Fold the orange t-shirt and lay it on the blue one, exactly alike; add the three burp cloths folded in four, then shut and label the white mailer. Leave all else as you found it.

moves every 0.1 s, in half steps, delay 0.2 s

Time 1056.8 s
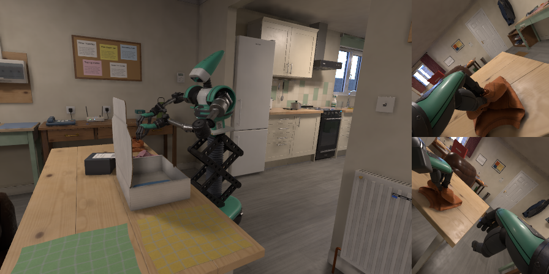C512 R381575674475593472437463432033t515523624i521571625m504571625r487572621l472573609e433523785 L390584614456587477577550540000t516461625i522448626m505451626r487453622l472452609e493558577

L507522504494500513500
L503512502
hold
hold
hold
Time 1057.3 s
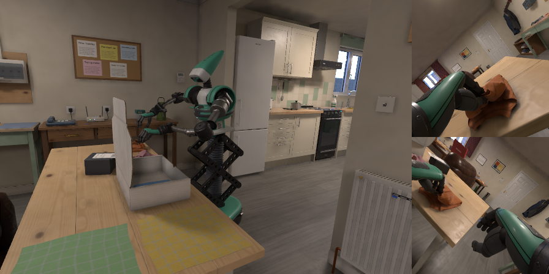C512 R381575674475593472437463432033t515523624i521571625m504571625r487572621l472573609e433523785 L392590615445579472570562536000t516460625i522447626m505451626r487453622l472452609e496562577

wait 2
L497500498
L493500496
L491498495
L489498495
L489498495
L491498495
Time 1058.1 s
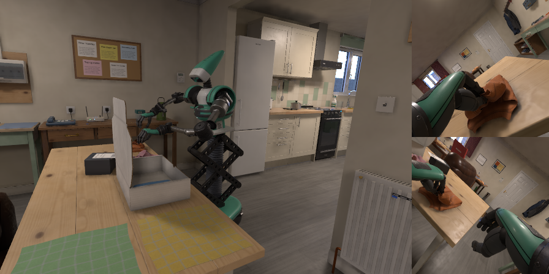C512 R381575674475593472437463432033t515523624i521571625m504571625r487572621l472573609e433523785 L390590615445579472570561537000t516460625i522447626m505451626r487453622l472452609e496561578

hold
L498500499
hold
hold
hold
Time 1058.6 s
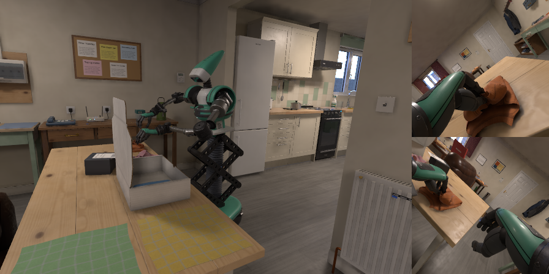C512 R381575674475593472437463432033t515523624i521571625m504571625r487572621l472573609e433523785 L388590614445579472570561537000t516460625i522447626m505451626r487453622l472452609e495561578

L500496500t504460478r500499500l500499500
L498494499t502472487i498513494m500504496r500493501l499494501
L498494499t500497497i499495499m499490499r499484501l499483501
L498494499t499516499i499484500m499476501r500477500l500476500
L498494499t498521500i499482499m499480500r500483500l501481500
L498494499t499522500i499483499m500485499r501491499l501490499
L498494499t499509500i500493499m500496499r501495500l501496499
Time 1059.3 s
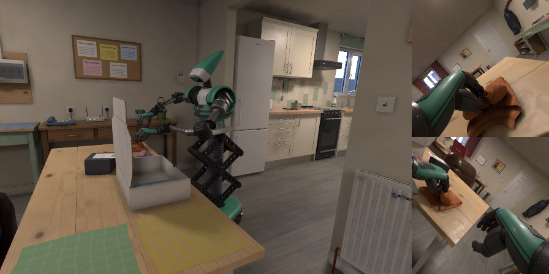C512 R381575674475593472437463432033t515523624i521571625m504571625r487572621l472573609e433523785 L388588614445579472570561537003t516460623i522442626m504442626r487439622l471437610e495561578

L500496500t500502500
L502496501
L502496501t500499500
L502496501
L502496501
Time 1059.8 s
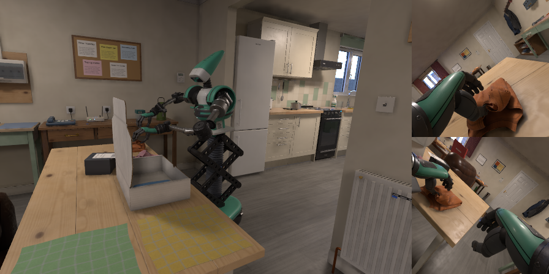C512 R381575674475593472437463432033t515523624i521571625m504571625r487572621l472573609e433523785 L388587614445579472570561537037t515479624i521427625m504428625r488428622l472426609e494561578

hold
hold
hold
hold
hold
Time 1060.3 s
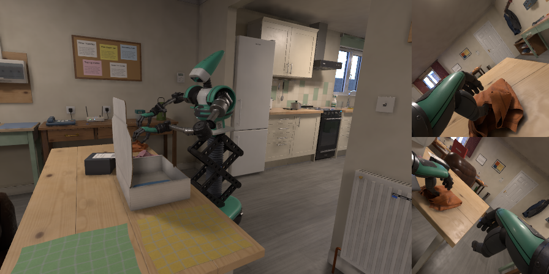C512 R381575674475593472437463432033t515523624i521571625m504571625r487572621l472573609e433523785 L388587614445579472570561537036t515479624i521428625m504428625r488428622l472426609e494560578

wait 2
L503498502503500495500
L505498503506500487500
L507498504509500482500
L508498507509500482500
L506498506510500480500e489486495
L505498503512500479500
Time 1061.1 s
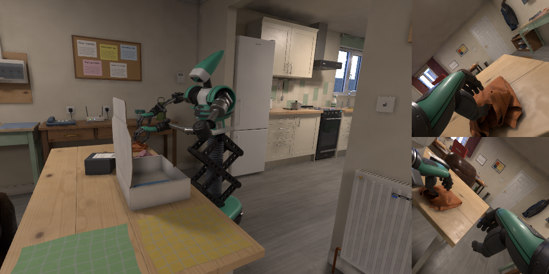C512 R381575674475593472437463432033t515523624i521571625m504571625r487572621l472573609e433523785 L389587614452584475575554539036t515479624i521428625m504428625r488428622l472426609e494560577

L503500502513500478500
L502500504512500477500
L502498504513500475500
L503500502514500473500
L503502502514500473500
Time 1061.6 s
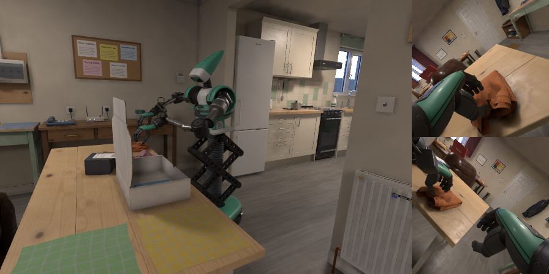C512 R381575674475593472437463432033t515523624i521571625m504571625r487572621l472573609e433523785 L391587616470594484584534543036t515479624i521428625m504428625r488428622l472426609e491557577

L505502503514500473500
L512502507513500475500e485488502
L518504513513500478500
L524506515512500479500
L530506516509500482500
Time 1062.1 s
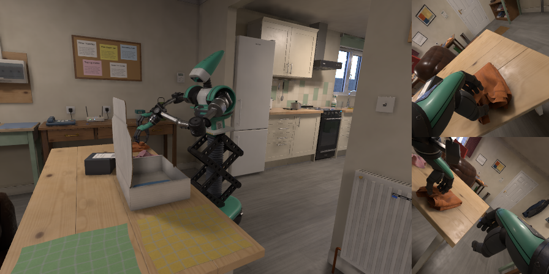C512 R381575674475593472437463432033t515523624i521571625m504571625r487572621l472573609e433523785 L394588618495600497589506546036t515479624i521428625m504428625r488428622l472426609e486554579

L532506517505500489500
L532506517
L530506516
L527504514
L520498510499500502500
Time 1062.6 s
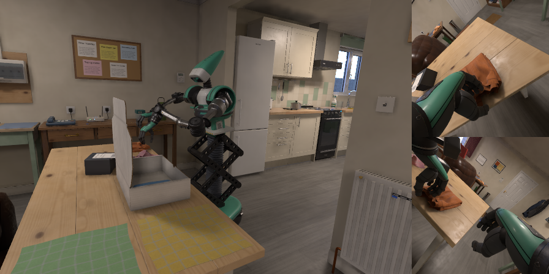C512 R381575674475593472437463432033t515523624i521571625m504571625r487572621l472573609e433523785 L402590622508600504588492546036t515479624i521428625m504428625r488428622l472426609e487555579

L515492507497500505500
L512484503497500505500
L512478500497500505500
L510474499497500505500
L507472500497500505500
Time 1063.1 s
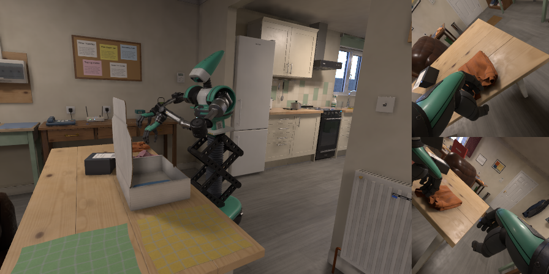C512 R381575674475593472437463432033t515523624i521571625m504571625r487572621l472573609e433523785 L407589625505600502589495546036t515479624i521428625m504428625r488428622l472426609e489557578

L505470499
L504474498498500503500e498486492
L504484498
hold
hold
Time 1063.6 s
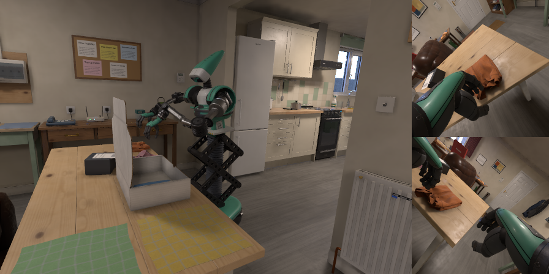C512 R381575674475593472437463432033t515523624i521571625m504571625r487572621l472573609e433523785 L409581624500600500589500546036t515479624i521428625m504428625r488428622l472426609e489554576

hold
L496498500500510500500t500495500i500504500m500505500r500506500l500506500
L494496499500518500500t500490500i500510500
L495496497500522500500m500505500r500506500
L495496497502524501500t500496500i500504500m500505500r500506500l500505500
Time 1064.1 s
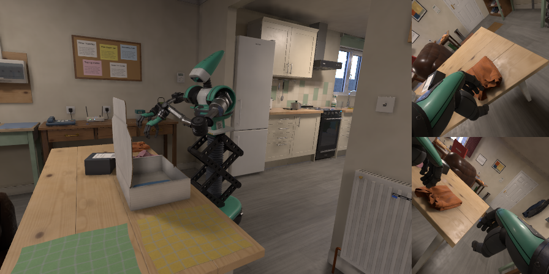C512 R381575674475593472437463432033t515523624i521571625m504571625r487572621l472573609e433523785 L408581624500600499591500542032t515477624i521429625m504430626r488430622l472428609e490554575

L493496496502524501500t500501500m500501500l500504500
L493496496500526500500t501493498i499504499m500503499
L493496496500530500500t500499500i500502500m500503500
L492498498501532498500t501495499m500502500
L490498497501532498500t501486496i500507498m500505499
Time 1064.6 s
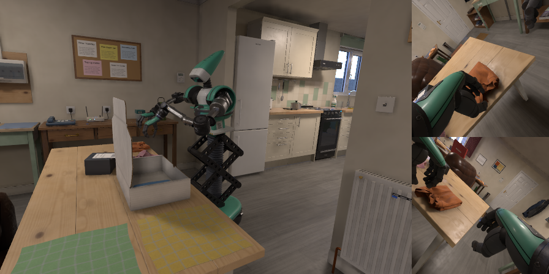C512 R381575674475593472437463432033t515523624i521571625m504571625r487572621l472573609e433523785 L407580623500600500598500519016t515468623i521438625m504435625r488438622l472435609e493552572

L491498495502532501500t500499500i500501500m500501500
L491498495502534501500t500492498i500505499m500503499
L490500497500534500500t499509503i500496502m500499501
L489500495500536500500
L489500495502536501500i500496501
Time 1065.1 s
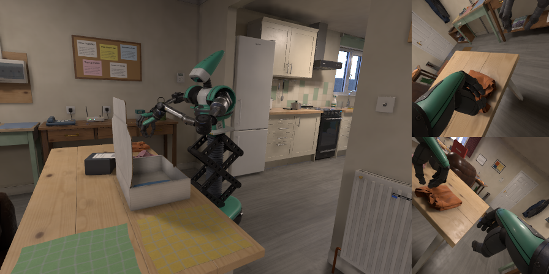C512 R381575674475593472437463432033t515523624i521571625m504571625r487572621l472573609e433523785 L404579622500600500599500488005t516461622i521442624m504439625r488438622l472435609e495550570

L489500495502536501500m500499500
L489500495500538500500e491486499
L486500496500538500500
L485504493500536500500
L485506493500536500500
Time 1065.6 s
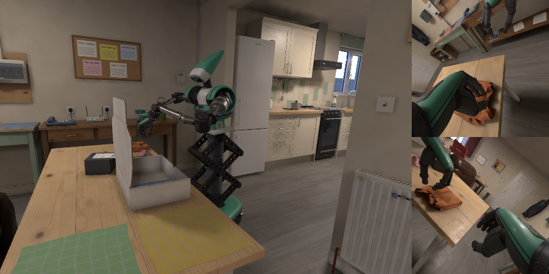C512 R381575674475593472437462432033t515523624i521571625m504571625r487572621l472573609e433523785 L401580621500600500589500454015t515468624i521438625m504438625r488438622l472435609e494547569

L484506495500536500500
L488508497500534500500
L489510498502534501500
L490510497500532500500
L492510498499530502500
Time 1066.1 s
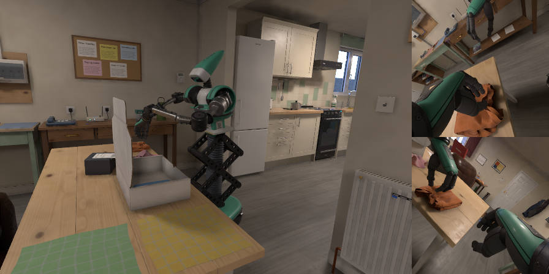C512 R381575674475593472437463432033t515523624i521571625m504571625r487572621l472573609e433523785 L397582620501600500571499430015t515468624i521438625m504438625r488438622l472435609e489547572

L496512500499526502500
L499516502500522500500
L499524502500514500500
L499532502500508500500
L500538500
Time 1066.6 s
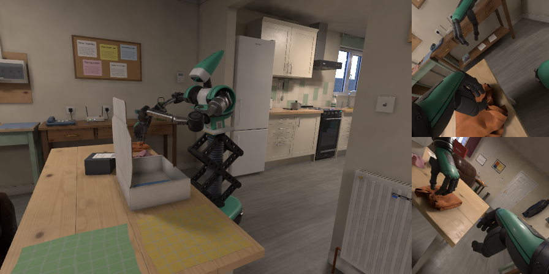C512 R381575674475593472437463432033t515523624i521571625m504571625r487572621l472573609e433523785 L395586620500600500549500413015t515468624i521438625m504438625r488438622l472435609e484547576

L501536503500502500500
L502522501500502500500
hold
hold
hold
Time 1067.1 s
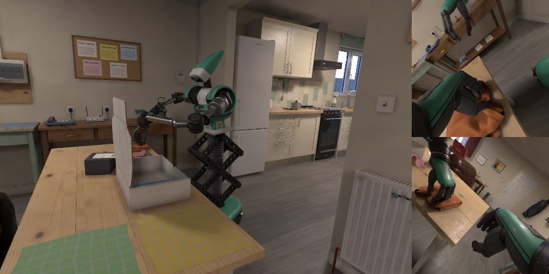C512 R381575674475593472437463432033t515523624i521571625m504571625r487572621l472573609e433523785 L395594620500600500546500411015t515468624i521438625m504438625r488438622l472435609e484550578

hold
Lt500506500i500495500m500495500r500495500l500495500
L501500498t500511500i500489500m500489500r500491500l500490500
Lt500516500i500484500m500485500r500488500l500487500
L504498498t500518500i500482500m500484500r500485500l500483500
L504498498t500519500i500482500m500483500r500481500l501486500
Lt500519500i500482500m500481500r500483500l500483497
L501500498t500516500i500485500m500483500r500482499l500486496
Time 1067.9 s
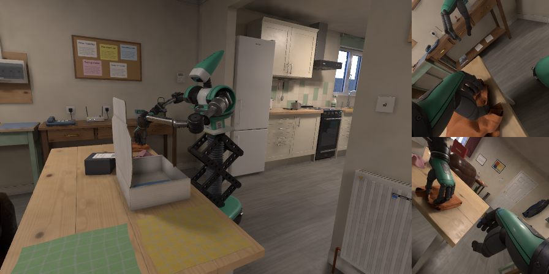C512 R381575674475593472437463432033t515523624i521571625m504571625r487572621l472573609e433523785 L395594619500600500546500411045t515483625i521423626m504423625r488425622l472421609e484550578

L504500498r500488499
hold
hold
L501500498
L502500497
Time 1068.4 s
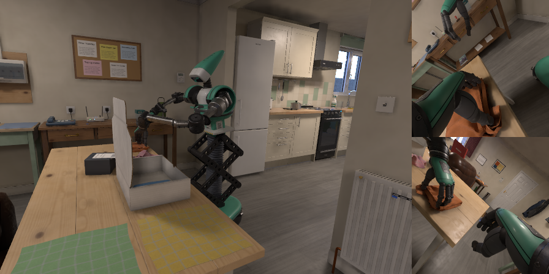C512 R381575674475593472437463432033t515523624i521571625m504571625r487572621l472573609e433523785 L396594619500600500546500411087t515504625i521402626m504402625r488402621l472401605e485550577

hold
L504498498
L504500498
L504500498
hold
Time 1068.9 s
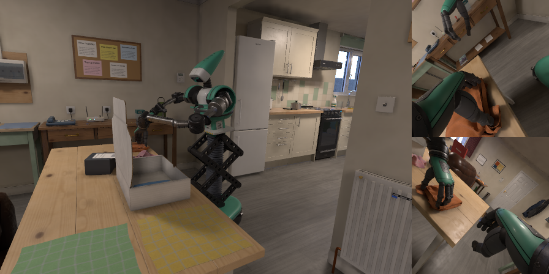C512 R381575674475593472437463432033t515523624i521571625m504571625r487572621l472573609e433523785 L397593618500600500546500411088t515504625i521402626m504402625r488401621l472401605e486550577

hold
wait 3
L501500498t500506499i500495500m500494500r500494500l500496498
L505498496t500508498i500493499m500492500r500492500l500494497
L506498494i500493499
L506498494
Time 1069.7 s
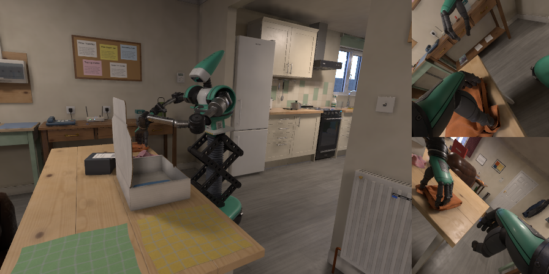C512 R381575674475593472437463432033t515523624i521571625m504571625r487572621l472573609e433523785 L397594618500600500546500411093t515507624i521399625m504399626r488398621l472399604e486550576

L505498496
L505498496
L504500498
hold
hold
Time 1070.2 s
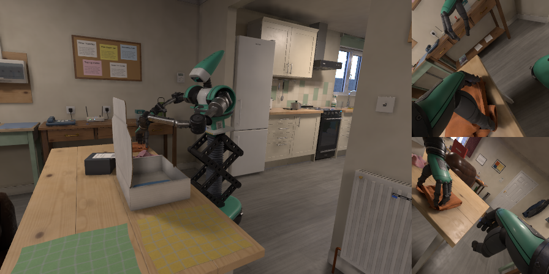C512 R381575674475593472437463432033t515523624i521571625m504571625r487572621l472573609e433523785 L399593616500600500546500411096t515512623i521396625m504394625r488393621l472396603e487550575

hold
L500496500
L501480498
L500464496e497482489
L501458494
L499460495
L488468493
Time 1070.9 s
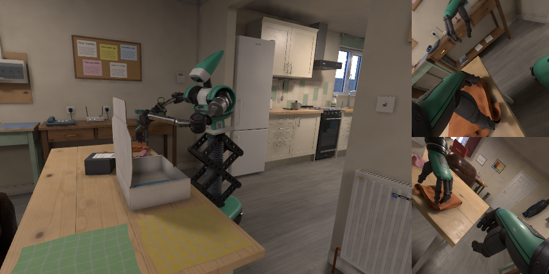C512 R381575674475593472437463432033t515523624i521571625m504571625r487572621l472573609e433523785 L399589616500600500546500411096t515512623i521396625m504394625r488393621l472396603e487549574

L474476489
L460484485
L449490481
L450500482
L458506484
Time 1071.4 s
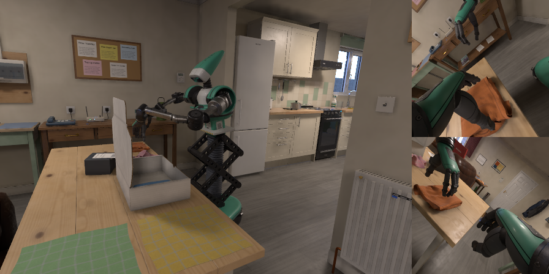C512 R381575674475593472437463432033t515523624i521571625m504571625r487572621l472573609e433523785 L393582613500600500546500411096t515512623i521396625m504394625r488393621l472396603e482544576

L463512487
L470514491
L484510495
hold
hold
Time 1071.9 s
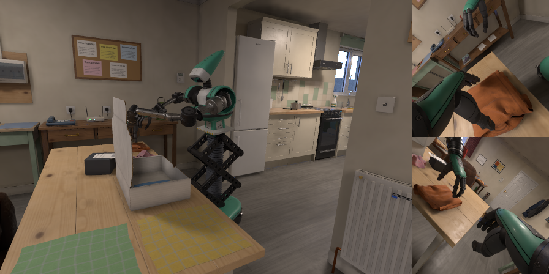C512 R381575674475593472437463432033t515523624i521571625m504571625r487572621l472573609e433523785 L382584609501600501546500411096t515512623i521396625m504394625r488393621l472396603e473541584

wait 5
L500498500
hold
hold
hold
hold
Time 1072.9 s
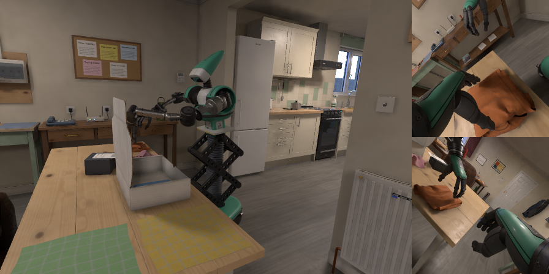C512 R381575674475593472437463432033t515523624i521571625m504571625r487572621l472573609e433523785 L382584609500600500546500411096t515512623i521396625m504394625r488393621l472396603e472541584

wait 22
L500510500
L498522499
L497528501
L497530501
L497528501
L497524501
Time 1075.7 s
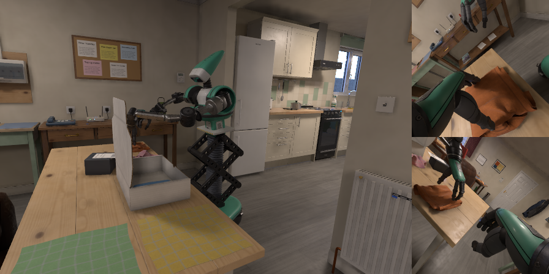C512 R381575674475593472437463432033t515523624i521571625m504571625r487572621l472573609e433523785 L381589609501600500546500411096t515512623i521396625m504394625r488393621l472396603e472542585

L500514500
hold
hold
L500498500
hold
hold
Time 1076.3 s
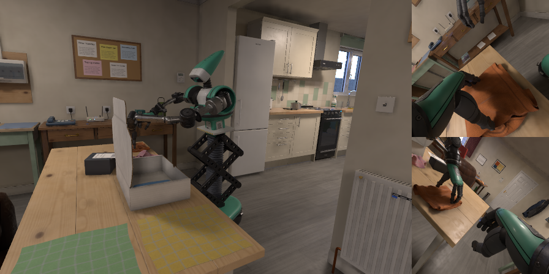C512 R381575674475593472437463432033t515523624i521571625m504571625r487572621l472573609e433523785 L381593609500600500546500411096t515512623i521396625m504394625r488393621l472396603e471544587

hold
L500498500
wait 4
L500500500
hold
L500502500
hold
L500502500
L500502500
hold
L502502501
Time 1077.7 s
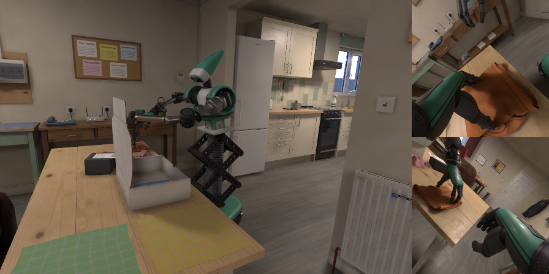C512 R381575674475593472437463432033t515523624i521571625m504571625r487572621l472573609e433523785 L381594609500600500546500411096t515512623i521396625m504394625r488393621l472396603e471544587

hold
L500502500
L500502500
L500502500
hold
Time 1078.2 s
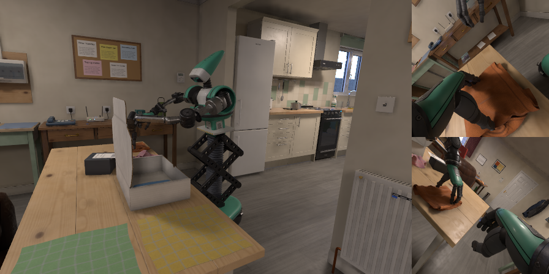C512 R381575674475593472437463432033t515523624i521571625m504571625r487572621l472573609e433523785 L381594609500600500546500411096t515512623i521396625m504394625r488393621l472396603e471544587

hold
hold
L507500504
L514500508
L518500509
L518500509
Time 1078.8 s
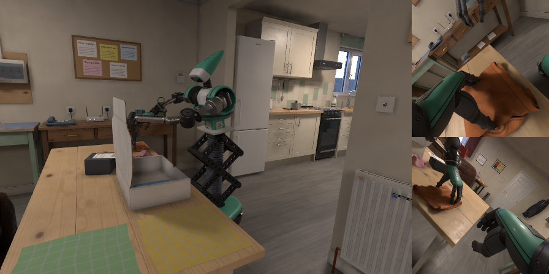C512 R381575674475593472437463432033t515523624i521571625m504571625r487572621l472573609e433523785 L381594609500600500546500411096t515512623i521396625m504394625r488393621l472396603e472545587

L515500509
L515500509
L515500509
L516500508
L516500508
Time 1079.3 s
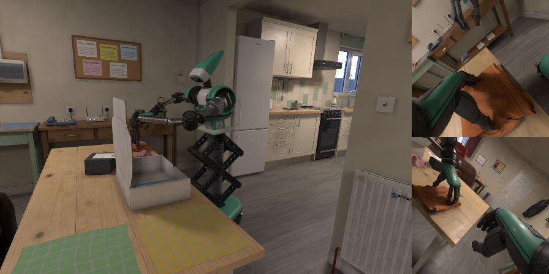C512 R381575674475593472437463432033t515523624i521571625m504571625r487572621l472573609e433523785 L385595612500600500546500411096t515512623i521396625m504394625r488393621l472396603e476547583

L516500508
L515500509
L515500509
L516500508
L516500508
